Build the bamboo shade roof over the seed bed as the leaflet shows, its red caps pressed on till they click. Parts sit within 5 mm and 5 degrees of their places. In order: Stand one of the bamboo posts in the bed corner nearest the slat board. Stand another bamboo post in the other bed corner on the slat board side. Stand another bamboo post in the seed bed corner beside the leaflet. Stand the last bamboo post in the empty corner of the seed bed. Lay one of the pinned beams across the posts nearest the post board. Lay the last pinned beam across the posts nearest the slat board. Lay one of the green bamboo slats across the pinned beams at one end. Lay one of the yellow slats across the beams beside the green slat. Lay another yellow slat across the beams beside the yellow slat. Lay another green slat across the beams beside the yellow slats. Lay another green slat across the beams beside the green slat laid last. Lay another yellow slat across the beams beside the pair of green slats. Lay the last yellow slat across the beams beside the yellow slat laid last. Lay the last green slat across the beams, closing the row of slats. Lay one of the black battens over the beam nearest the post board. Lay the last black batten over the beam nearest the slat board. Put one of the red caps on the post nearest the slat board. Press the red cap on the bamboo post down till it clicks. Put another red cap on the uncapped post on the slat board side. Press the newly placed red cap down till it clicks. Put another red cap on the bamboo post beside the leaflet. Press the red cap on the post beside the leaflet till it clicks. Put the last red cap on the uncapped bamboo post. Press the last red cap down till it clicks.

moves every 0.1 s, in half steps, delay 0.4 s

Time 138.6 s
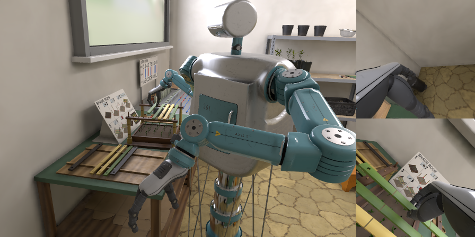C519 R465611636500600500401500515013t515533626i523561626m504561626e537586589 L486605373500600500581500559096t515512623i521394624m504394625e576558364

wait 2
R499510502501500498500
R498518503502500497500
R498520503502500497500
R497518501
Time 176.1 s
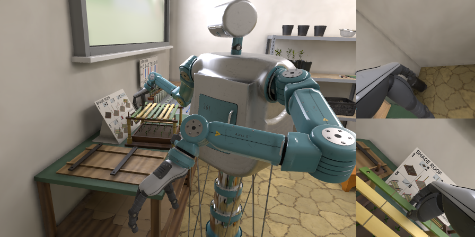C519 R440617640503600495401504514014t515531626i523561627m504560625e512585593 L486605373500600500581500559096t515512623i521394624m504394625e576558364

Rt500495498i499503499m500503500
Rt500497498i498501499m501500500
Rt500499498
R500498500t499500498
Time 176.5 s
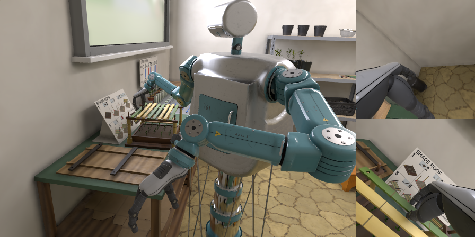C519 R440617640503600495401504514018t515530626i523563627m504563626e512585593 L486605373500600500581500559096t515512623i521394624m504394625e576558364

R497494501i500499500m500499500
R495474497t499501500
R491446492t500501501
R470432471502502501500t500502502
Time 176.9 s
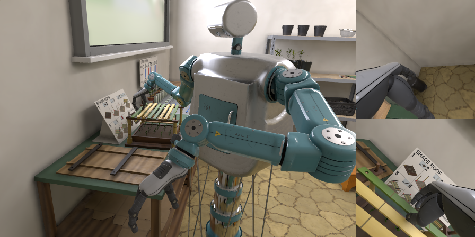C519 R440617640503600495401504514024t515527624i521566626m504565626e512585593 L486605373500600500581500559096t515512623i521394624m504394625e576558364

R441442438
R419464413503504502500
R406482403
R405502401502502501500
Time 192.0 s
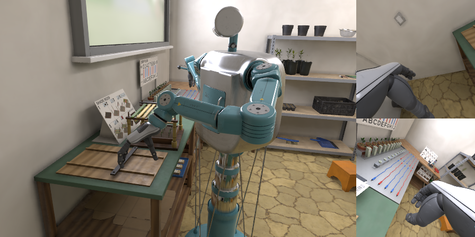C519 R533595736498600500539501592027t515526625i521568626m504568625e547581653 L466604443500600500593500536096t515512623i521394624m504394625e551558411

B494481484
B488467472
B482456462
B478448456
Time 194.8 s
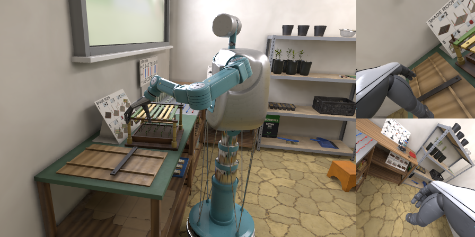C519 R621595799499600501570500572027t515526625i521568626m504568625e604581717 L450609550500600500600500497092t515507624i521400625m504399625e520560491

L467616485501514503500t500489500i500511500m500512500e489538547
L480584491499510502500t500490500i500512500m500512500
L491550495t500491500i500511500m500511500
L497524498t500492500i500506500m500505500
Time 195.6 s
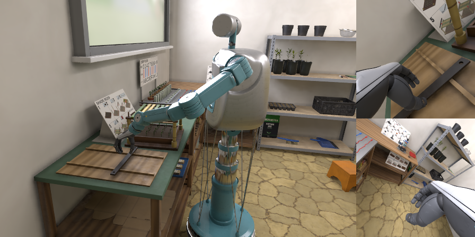C519 R620595799499600501570500572027t515526625i521568626m504568625e604581717 L433651547501600500598499479035t515479625i521429626m504429625e515575508

hold
hold
Li500499500
hold
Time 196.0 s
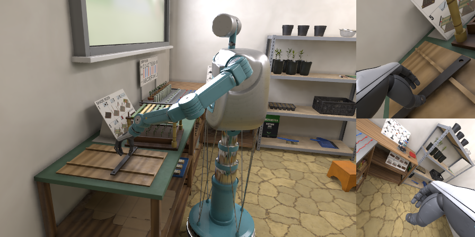C519 R620595799499600501570500572027t515526625i521568626m504568625e604581717 L433652547500600500598500479026t515474624i521433625m504432625e515576509

hold
Le504508500
Le512522503
Le518532508
Le519534511
Le520534514
Le519534516
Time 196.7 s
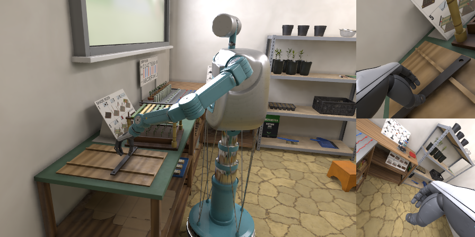C519 R620595799499600501570500572027t515526625i521568626m504568625e604581717 L433652547500600500598500479026t515474625i521433625m504433625e515576509

Le518532520
Le517532522
Le518532524
Le516530528
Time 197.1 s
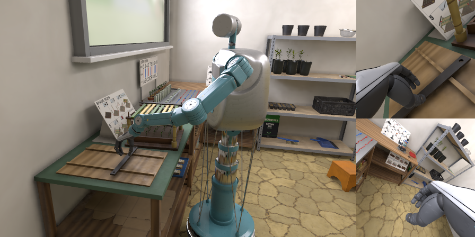C519 R621595799499600501570500572027t515526625i521568626m504568625e604581717 L433652547500600500598500479026t515474625i521433625m504433625e519583511

hold
hold
hold
L498520499502500501500
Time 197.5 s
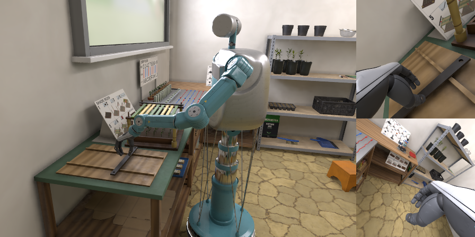C519 R621595799499600501570500572027t515526625i521568626m504568625e604581717 L433652547500600500598500479026t515474625i521433625m504433625e522590515

L498538499
L501538498
L500524500
L500514500
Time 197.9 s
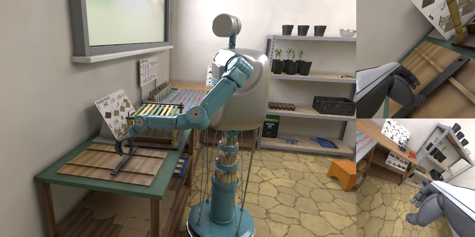C519 R621595799499600501570500572027t515526625i521568626m504568625e604581717 L433653547500600500598500479026t515474625i521433625m504433625e524592517

hold
L500502500
hold
hold
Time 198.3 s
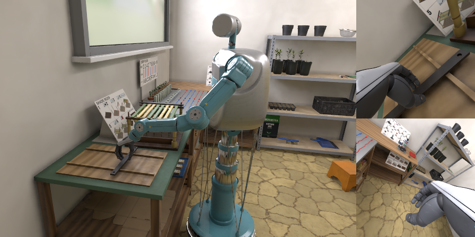C519 R620595799499600501570500572027t515526625i521568626m504568625e604581717 L433659547500600501598500479026t515474625i521433625m504433625e523593520

Lt500491500i501505500m500506500
hold
Lt500491500i501505500m500507499
Lt501488498i500505500m499508498
Lt500484496
Li500505500
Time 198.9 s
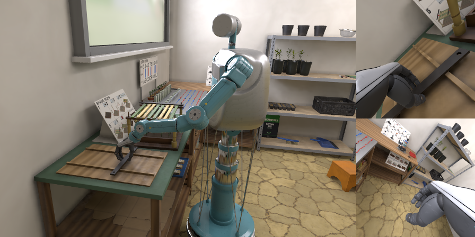C519 R620595799499600501570500572027t515526625i521568626m504568625e604581717 L433660547500600500598500479023t515472625i521434626m504434625e523593520

Lt499484496i500507499
Lm501508497
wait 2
L500476500500502500500
L503446499500504500500
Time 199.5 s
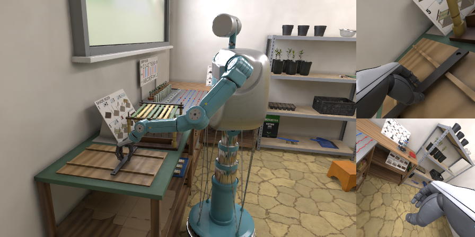C519 R621595799499600501570500572027t515526625i521568626m504568625e604581717 L433660547500600501598500479019t514470626i523436627m503436627e523593520

L512408500500518500500
L525386501500532500500
L537372501500544500500
L542368504500550500500
L545368506500554500500
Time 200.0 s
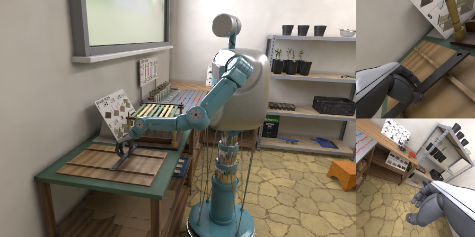C519 R620595799499600501570500572027t515526625i521568626m504568625e604581717 L434653547500600500597500477019t514470626i523436627m503436627e524592518

L550370510501556498500
L553376517501556498500
L556380523501554498500
L562392536501554498500
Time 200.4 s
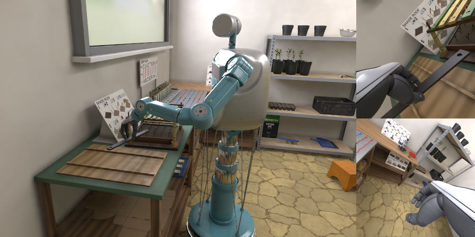C519 R620595799499600501570500572027t515526625i521568626m504568625e604581717 L440630547499600500588501452019t514470626i523436627m503436627e526586504

L568408551501554498500
L574448576501550498500
L576488600501544498500
L562518617501540498500
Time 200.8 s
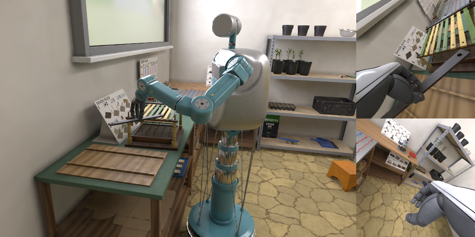C519 R620595799499600501570500572027t515526625i521568626m504568625e604581717 L452601551499600500559500419019t514470626i523436627m503436627e524576497

L539530624500542500500
L501536626500546500500
L471538617501548498500
L462538593502542501500
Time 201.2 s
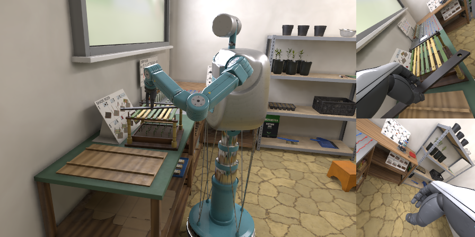C519 R621595799499600501570500572027t515526625i521568626m504568625e604581717 L468593568500600500529500404019t514470626i523436627m503436627e520574499

L467536564502530501500
L479526532502516501500
L491516511
L497508501
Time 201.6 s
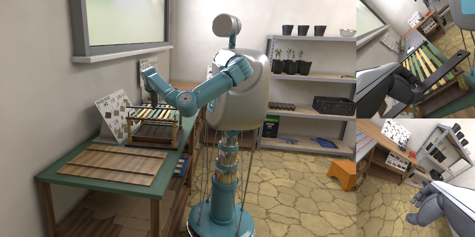C519 R621595799499600501570500572027t515526625i521568626m504568625e604581717 L468600590500600500500500400019t514470626i523436627m503436627e510576518

L500506500
hold
hold
hold
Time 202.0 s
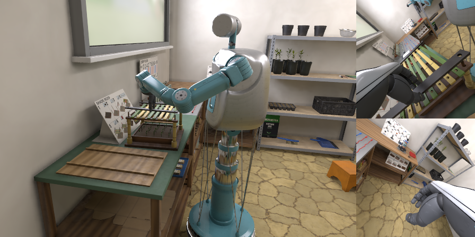C519 R620595799499600501570500572027t515526625i521568626m504568625e604581717 L463606599500600501485501401019t514470626i523436627m503436627e506575529

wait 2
L501508498502500497500
L502516497503498495500
L501520498
L498518499501500498500
L498516499
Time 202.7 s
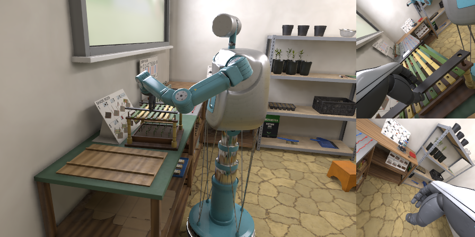C519 R620595799499600501570500572027t515526625i521568626m504568625e604581717 L463606599500600501486501401019t514470626i523436627m503436627e507575529

L500512500
L500508500
L500506500
hold
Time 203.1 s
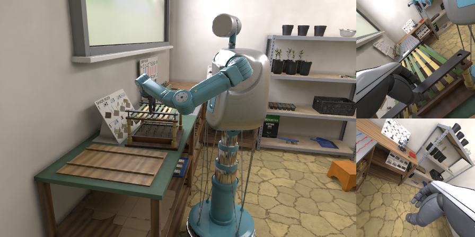C519 R620595799499600501570500572027t515526625i521568626m504568625e604581717 L463609599502600502487503401019t514470626i523436627m503436627e508577529

hold
hold
hold
hold
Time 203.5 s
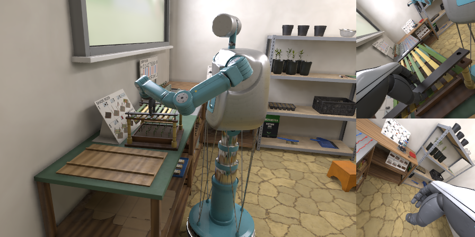C519 R620595799499600501570500572027t515526625i521568626m504568625e604581717 L463612599503600503486503401019t514470626i523436627m503436627e508578529

L500508500
L500516500498500499500
L502516501
hold
L500502500
hold
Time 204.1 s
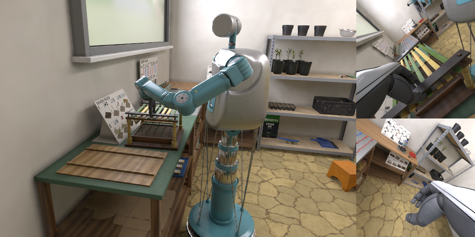C519 R620595799499600501570500572027t515526625i521568626m504568625e604581717 L463613599503600502486503401019t514470626i523436627m503436627e508578529

hold
Rt500501500i500499500m500499500 Lt500492498i500503499m500504498
Lt499500500i500501500m500501500
Lt500501500i500499500m500499500
Lt500501500i500498500m500498500
L500502500t500501500i500497500m500497500
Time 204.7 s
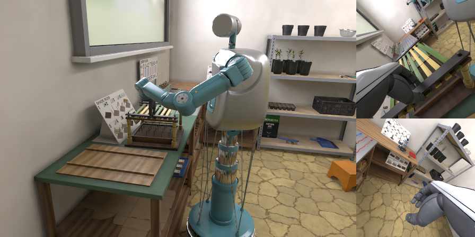C519 R621595799499600501570500572027t515526625i521568626m504568625e604581717 L463615599503600502486502401019t514470626i523436627m503436627e508578530

Lt500502500i500497500m500497500
Lt501506499i499494499m500493499
Lt501504499i498496498m501493499
Lt501501499i498498498m501495499
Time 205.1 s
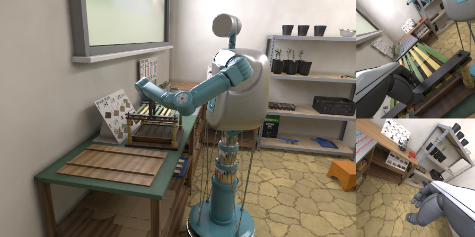C519 R621595799499600501570500572026t515526625i521567626m504567625e604581717 L463615599503600502486502401023t514472626i523434627m503434627e508578530

Li499501499m501501500
R486504496500494500500 L500484500i500502500m500505500
R462508490500484500500 L500458500t500499499i500502500
R431516479500472500500 L500440484500488500500
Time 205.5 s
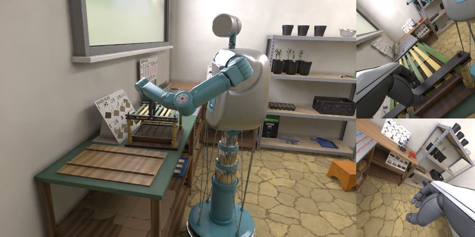C519 R621595799499600501570500572026t515526625i521567626m504567625e604581717 L463615599503600502486502401030t514475626i522430627m503430626e508579530

R404522467500460500500 L499436458500470500500i500501500
R384524460500450500500 L501446436500456500500
R376524455500446500500 L502464425500450500500
R373524452500446500500e490536466 L504480421498446499500
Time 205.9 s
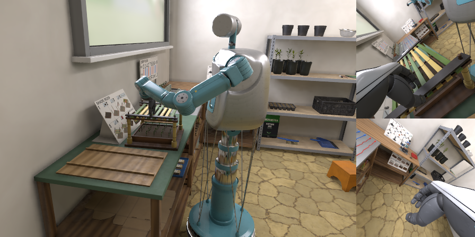C519 R619595799499600501568500574026t515526625i521567626m504567625e603582716 L463613599503600502486502401030t515475625i521431625m504430625e508577529

R372522449499446502500e490530469 L504490421498446499500
R373520447499446502500 L506498418498446499500
R374520445499444502500 L505506415498446499500
R374520443500444500500 L506516413498446499500
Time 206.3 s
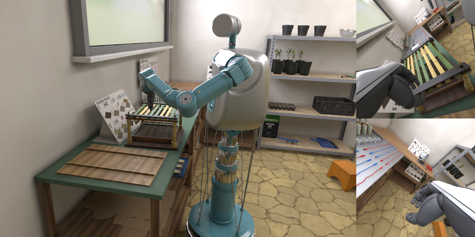C519 R598600792499600501543500590026t515526625i521567626m504567625e600592709 L463601589502600502509502400028t515474624i521432625m504432625e511577516

R376516439500446500500 L509524413500448500500
R377514437499446502500 L511534409499448502500
R379516434499446502500 L512542408497446501500
R379520434500446500500 L514548409498446499500
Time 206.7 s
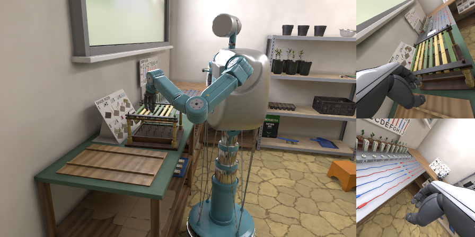C519 R572604781499600501505499600026t515526625i521567626m504567625e598597703 L464599572502600502547501412028t515475624i521432625m504432625e521578501

R380524435498446499500 L513550410498448499500
R384528437499446502500 L514548413498448499500
R387532439499446502500 L512544419497446501500
R391538441500446500500 L510540427497446501500
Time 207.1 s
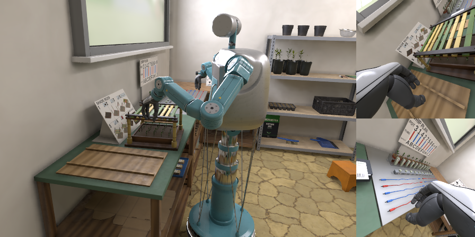C519 R543608766499600501462499593026t515526625i521567626m504567625e594600701 L467606551501600501580500440028t515475624i521432625m504432625e536579489

R392542444500446500500 L508536435497446501500
R393546445500446500500 L508528447498452499500
R395548446499446502500 L506518462500460500500
R397552447499446502500 L503508479500472500500
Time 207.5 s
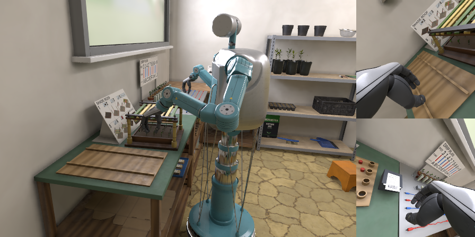C519 R519614753499600500430500571026t515526625i521567626m504567625e588602702 L470616533500600501597500475028t515475624i521432625m504432625e549578481

R397556447500446500500 L502504489498484499500
R398558448500446500500
R400560449500446500500 L500502500500498500500
R402562450501446503500
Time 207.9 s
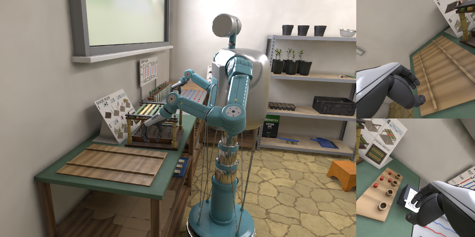C519 R496623741500600500408500539026t515526625i521567626m504567625e580601705 L471622522500600500600500509028t515475624i521432625m504432625e555580481

R403564453501446503500 L500500500
R413560459500454500500
R433552468500464500500
R457542479502476501500
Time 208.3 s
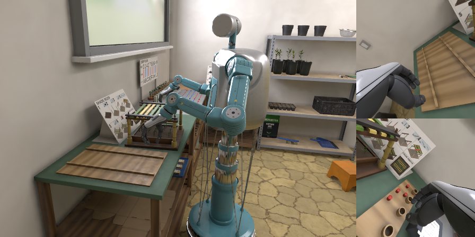C519 R475635729501600500400501501026t515527625i521567626m504567625e565599708 L471622520500600500599500516028t515475624i521432625m504432625e555581482

R480528491502488501500
R495514497
R500506500
R502504501
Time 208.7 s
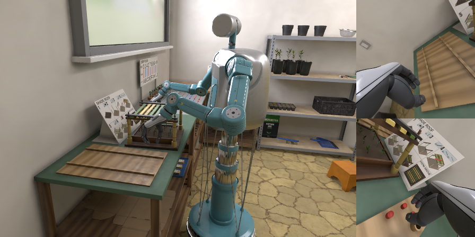C519 R459646720501600500404501471026t515527625i521567626m504567625e546595706 L471622520500600500599500517028t515475624i521432625m504432625e555581482

hold
hold
R500500500
hold
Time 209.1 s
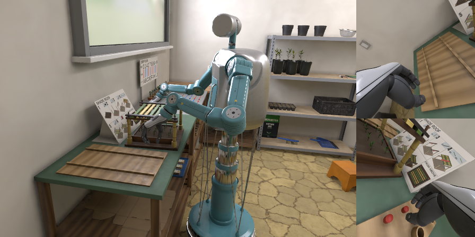C519 R455651718500600500407500463026t515527625i521567626m504567625e542594704 L471622520500600500599500516028t515475624i521432625m504432625e555581482

hold
hold
hold
R498500499
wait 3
R494522494
R488542488497500501500
R490544489
R495532497
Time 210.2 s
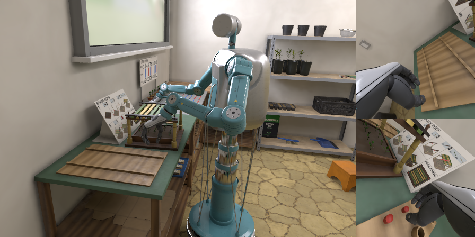C519 R455651718500600500407500463026t515527625i521567626m504567625e542594704 L471622520500600500599500516028t515475624i521432625m504432625e555581481

R498518499
R498510499
hold
R500502500
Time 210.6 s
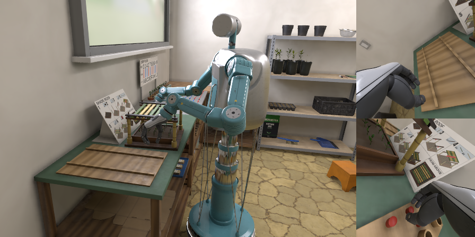C519 R453658717500600499407500463026t515527625i521567626m504567625e538594702 L471622520500600500599500516028t515475624i521432625m504432625e555581481

hold
hold
Rt499505500i501497500m500497500
hold
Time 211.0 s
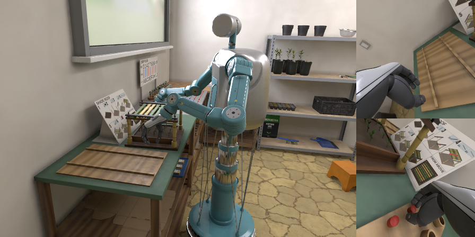C519 R453660716500600499407500463026t515527625i521567626m504567625e537594701 L471622520500600500599500516028t515475624i521432625m504432625e555581482

Rt500505500
Rt501506500i500497500m500497500
Rt501506499m500497500
Rt501506499i499497500m500497500
Rt501507499i499497500m500496500
Rt500507499
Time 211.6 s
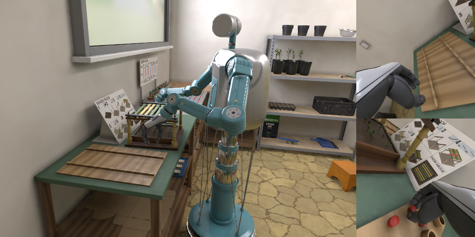C519 R453660716500600499407500463018t515531625i522565626m504564625e537594701 L471622520500600500599500516028t515475624i521432625m504432625e555581481

Rt500508498i500497500m500496499
Rt499509497i500496499m500495498
Rt499509497
Rt499509497
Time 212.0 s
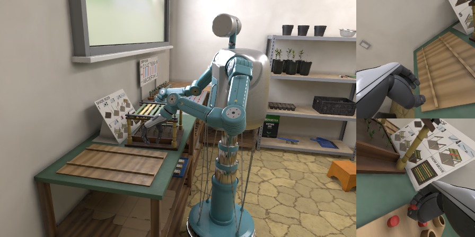C519 R453660716500600499407500463012t516535624i522563626m504562625e537594701 L471622520500600500599500516028t515475624i521432625m504432625e555581481

hold
R500486500
R500462500
R493432492
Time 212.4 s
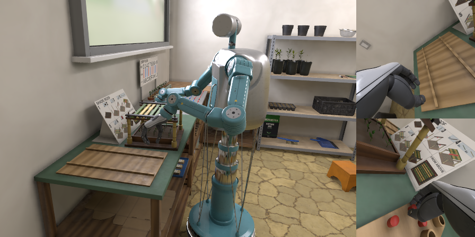C519 R453660716500600499407500463010t515537624i522563626m503561626e537594701 L471622520500600500599500516028t515475624i521432625m504432625e555581481

R483406474
R472392456
R467388441e480492495
R463386432e466488487
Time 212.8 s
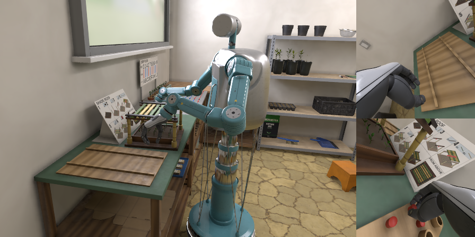C519 R453658716500600499407500463010t515537624i522563626m503561626e538594702 L471622520500600500599500516028t515475624i521432625m504432625e555581481

R462388427
R462392422
R463396416
R466404408
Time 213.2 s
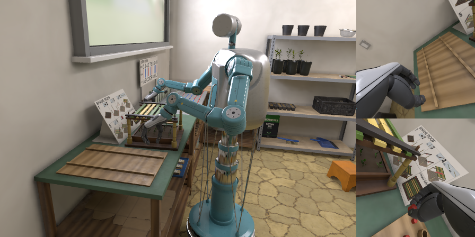C519 R448636708500600500407500463010t515537624i522563626m503561626e538593703 L471622520500600500599500516028t515475624i521432625m504432625e555581481

R469412399
R475428388
R481448378
R489474368
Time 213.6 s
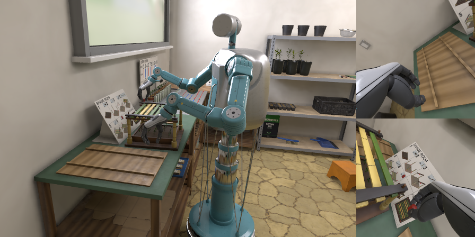C519 R440613692500600500407500463010t515537624i522563626m503561626e529589699 L471622520500600500599500516028t515475624i521432625m504432625e555581482

R496496364
R499510363
R495514361e481496449
R490516362e472474468
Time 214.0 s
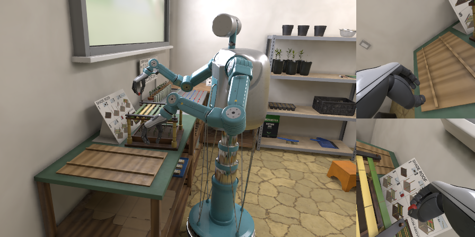C519 R435598669500600500407500463010t515537624i522563626m503561626e518584689 L471622520500600500599500516028t515475624i521432625m504432625e555581482

R485514364e464458470
R480514368e467460446
R476516375e472466421
R478518399
